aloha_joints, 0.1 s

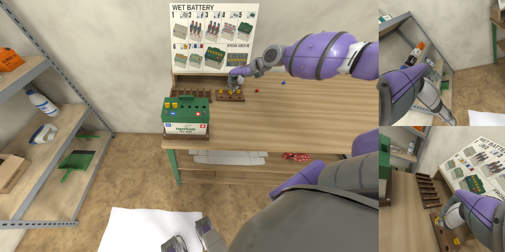R joints 116 81 -118 86 107 -32 -21, 492 -465 966, 3 1 -100, 96 27 3, 0, tips 15 40 124, 16 56 125, 6 45 63, -10 43 56. L joints 3 54 49 134 69 -98 14, 331 398 1095, 0 0 -100, -100 0 0, 96, tips 15 12 123, 21 -106 124, 4 -106 125, -13 -107 122. Torso joints 487. Base. Head -27 53. Camera 121 -34 1370, 53 -28 -80, -46 -89 0
[0.057, 0.944, 0.855, 2.340, 1.200, -1.716, 0.252, 1.00, 0.015, 0.012, 0.123, 0.021, -0.106, 0.124, 0.004, -0.106, 0.125, -0.013, -0.107, 0.122, 2.023, 1.419, -2.051, 1.495, 1.862, -0.565, -0.371, 0.00, 0.015, 0.040, 0.124, 0.016, 0.056, 0.125, 0.006, 0.045, 0.063, -0.010, 0.043, 0.056, 0.487, 0.000, 0.000, 0.000, -0.480, 0.931]

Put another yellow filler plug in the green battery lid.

[0.057, 0.944, 0.855, 2.340, 1.200, -1.716, 0.252, 1.00, 0.015, 0.012, 0.123, 0.021, -0.106, 0.124, 0.004, -0.106, 0.125, -0.013, -0.107, 0.122, 1.992, 1.377, -1.945, 1.474, 2.116, -0.765, -0.820, 0.00, 0.016, 0.054, 0.120, 0.018, 0.043, 0.121, 0.006, 0.045, 0.063, -0.010, 0.042, 0.056, 0.487, 0.000, 0.000, 0.000, -0.479, 0.930]
